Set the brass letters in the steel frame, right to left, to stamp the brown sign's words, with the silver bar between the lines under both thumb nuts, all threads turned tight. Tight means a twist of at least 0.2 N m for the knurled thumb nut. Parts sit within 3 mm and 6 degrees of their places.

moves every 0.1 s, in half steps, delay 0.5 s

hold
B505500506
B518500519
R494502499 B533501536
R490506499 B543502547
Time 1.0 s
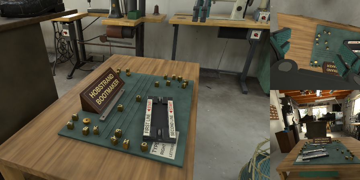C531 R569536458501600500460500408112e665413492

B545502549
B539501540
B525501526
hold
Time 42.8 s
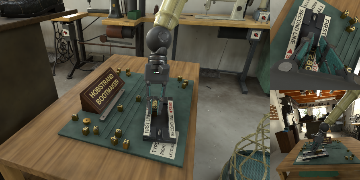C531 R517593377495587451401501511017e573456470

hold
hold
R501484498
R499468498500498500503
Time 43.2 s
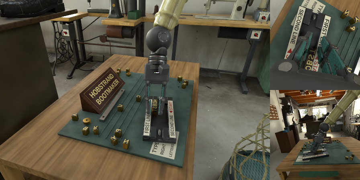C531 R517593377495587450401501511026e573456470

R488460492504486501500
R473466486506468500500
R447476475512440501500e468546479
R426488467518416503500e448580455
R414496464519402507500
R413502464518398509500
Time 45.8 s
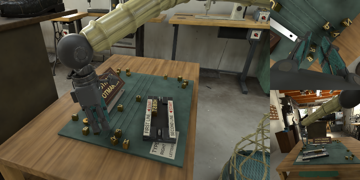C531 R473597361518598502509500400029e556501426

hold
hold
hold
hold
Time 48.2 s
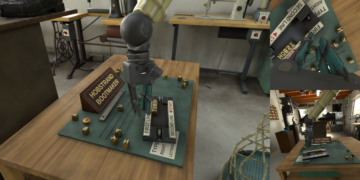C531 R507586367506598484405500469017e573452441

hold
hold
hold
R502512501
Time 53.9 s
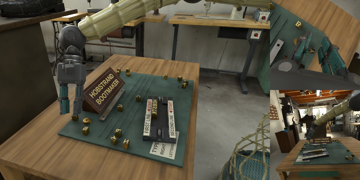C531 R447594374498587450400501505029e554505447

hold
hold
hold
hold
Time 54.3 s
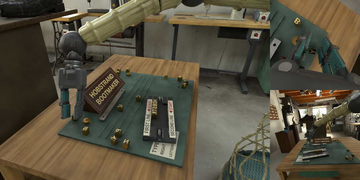C531 R447596374498587450400501505029e554507446

R502498499500500500494
hold
R500498500
hold
R500498500
R500484500
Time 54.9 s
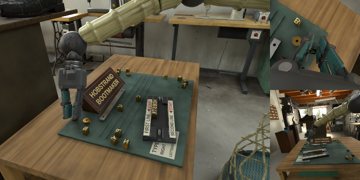C531 R447597374498587450400501505017e554507446

R502468499e504478509
R515454498e507456521
R534450499e512432530
R563456497500502500500e520408547
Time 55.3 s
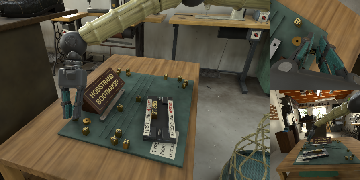C531 R447596374498587450400501505017e554507446

R591468492e528396555
R610482491500502500500e533398553
R619494489501502498500e534408542
R624500488501502498500e534418534
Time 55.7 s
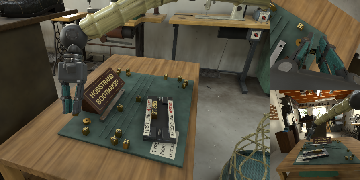C531 R450588374498587450400500505017e555497450

R624500488501502498500e536424527
R623500490501502498500
R621502490501502498500
R613506489501502498500
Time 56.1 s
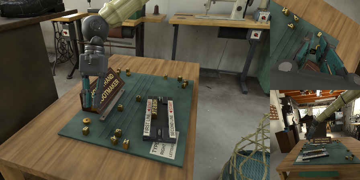C531 R473584372496587450400499508017e562476461

R602512491501502498500
R574512493
R547512496e507490504
R521508498
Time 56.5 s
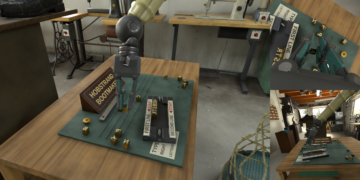C531 R499584369495587450400499510017e570459465

hold
hold
hold
R500512500
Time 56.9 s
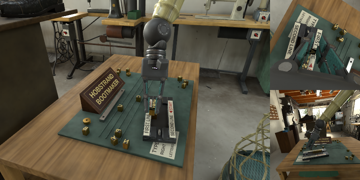C531 R516586368494587451401500511017e574452464

R501526502
R499528502
R499522502500502500500
R497512503
R496506507
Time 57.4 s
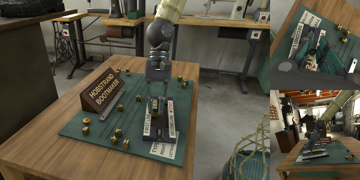C531 R516586368495587451401500511017e573453465

R496506507
R498508501
R498504499
hold
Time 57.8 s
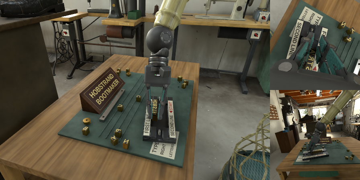C531 R516592368495587451401500511017e572456464

hold
R500500500499500502510
R501500498499500502509
hold
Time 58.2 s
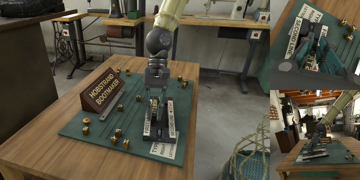C531 R516593369495587451401501512017e571457465

hold
R500498500
hold
hold
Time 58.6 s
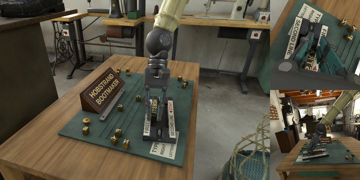C531 R516593369494587450401500512026e571457465

hold
R500484500
R501468498501496498503
R493458488502484499500
R484460475504466499500
R470474457508438500500e468550487
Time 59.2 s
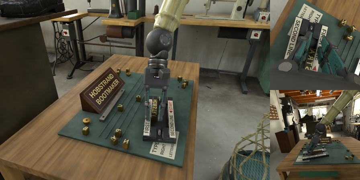C531 R516593369494587450401500512026e571457465

R459488445512416503500e450584463
R454500440511406505500
R457504438511404505500
R458508441511404507500
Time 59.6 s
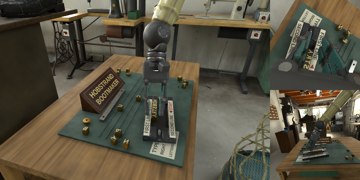C531 R515586367499587451400500503029e573455465

R459516445508410508500e474586389
R468532458504430507500e484576408
R478540473502452507500e492558438
R491528487502476507500
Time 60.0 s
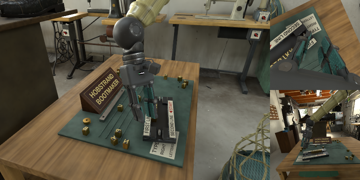C531 R505584354526591468422500437029e562474452

hold
R500498500499500502500
hold
R498504499
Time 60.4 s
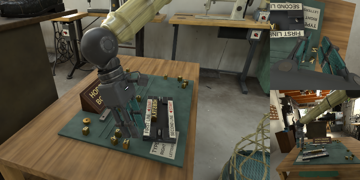C531 R498590346534593488465500406029e558491432

R500518500
R500530500
R500528500
R500520500
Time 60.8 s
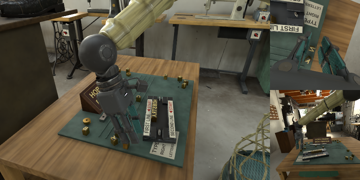C531 R498591345533594489468500405029e558491431

hold
hold
R500500500500500500483
hold
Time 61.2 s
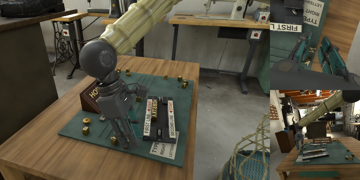C531 R498596345533594489468500405029e557494430

hold
hold
hold
R500500500500500500494
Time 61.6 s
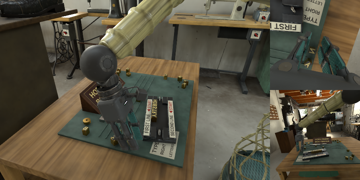C531 R498597345532594489468500405028e557495430

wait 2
R500484500
R501466502500504500500
R508446508500516500500e506458531
R519440515501534498500
R532456525498560499500
R542476536498582499500
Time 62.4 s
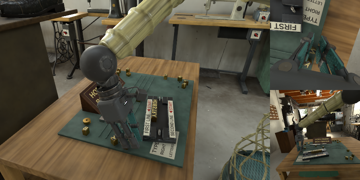C531 R498596345533594489468500405017e557494430

R546490544498594499500
R546496546499598498500e545398550
R545502548501596498500e551398524
R541504548501590498500e557400497
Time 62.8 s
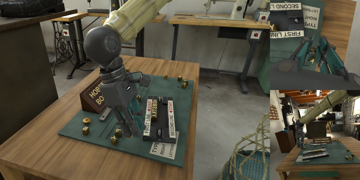C531 R501586348528594481445500417017e560481439

R531510540500570500500e545426479
R522514527500548500500e530454475
R509512513502524499500e515478481
Re505494491
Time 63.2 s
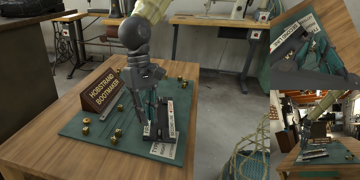C531 R510584356513594468407500464017e566464449

R500498500500500500500
hold
hold
R500514500
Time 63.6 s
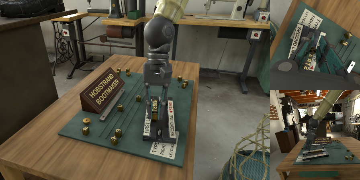C531 R516587364497594466401501511017e576447446

R499528502502500501500
R501530502
R499522502
R499512504
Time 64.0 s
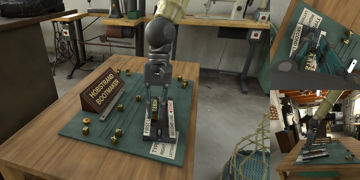C531 R516587364497594466401501511017e576447446

R496506505
R496506505
R498506501
R498504499
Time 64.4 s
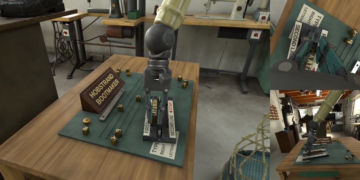C531 R516592364497594466401500511017e574450445

hold
hold
R500500500500500500510
R500500500500500500509
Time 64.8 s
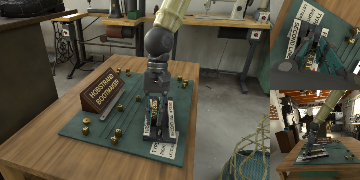C531 R515594365497594466401501511017e574451445

R501500498
hold
hold
hold
hold
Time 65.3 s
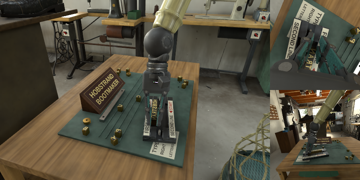C531 R515594365497594466401501511022e573451445

hold
R500484500
R499468502500500500503
R499464512500496500500
R498472524500490500500
R491478549500482500500
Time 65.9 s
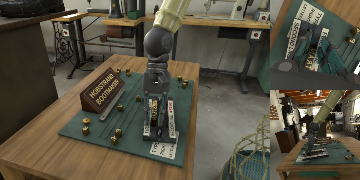C531 R515594365497594466401501511026e573451445

R486482575500474500500e495516594
R481486600500464500500
R477492620500458500500
R476496626501456498500
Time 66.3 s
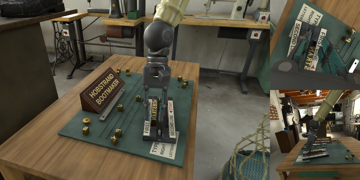C531 R515588367497594466400501509029e576448449

R475498630501454498500e500550614
R474500632500452500500e504552607
R474502634500452500500e508548591
R476500632501452498500e508544575
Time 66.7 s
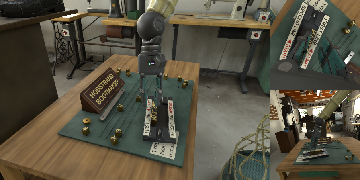C531 R512584384504594466401500487029e575452471

R474500632502452499500e509540565
R474500634502454501500e509538558
R474502632502454501500e507538550
R473506629502454501500e503538540
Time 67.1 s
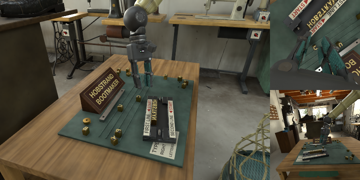C531 R506584413516594469411500454029e576463494

R474514626502454499500e500540531
R476522612502460499500
R480526590502468501500
R486522560502478501500
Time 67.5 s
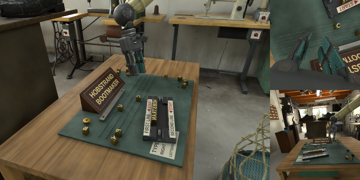C531 R501584442525594476432500426029e578472508

R492516535502486501500
R494510513
hold
hold
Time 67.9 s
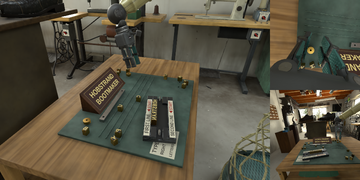C531 R495588467532594485458500409029e578480514

R501498498500500500500
R500500500
R499514502
R498526501
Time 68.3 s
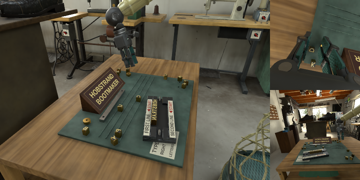C531 R494591474533594488466500406029e578482514

R498528501e495524505
R498518501e498518506
R500508500e499508502
R501502498
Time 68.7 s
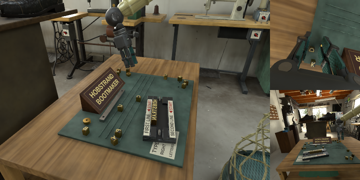C531 R494591474533594489466500406029e577482514

R501500498500500500483
hold
hold
hold
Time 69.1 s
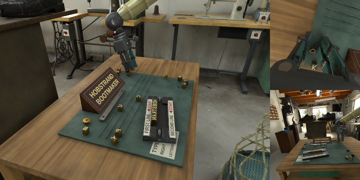C531 R493597475533594488466500406029e576486514

hold
R500500500500500500494
hold
hold
